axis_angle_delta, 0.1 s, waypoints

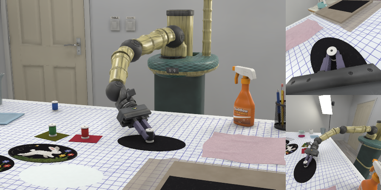R 829 121 26, 45 71 -54, 84 -54 0, 16. Camera 2084 533 470, -92 -32 -22, -32 95 -1

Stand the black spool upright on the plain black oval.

position: 0.0 0.0 -0.4; rotation: -0.93 -0.22 0.28 0.8; gripper: 4.3
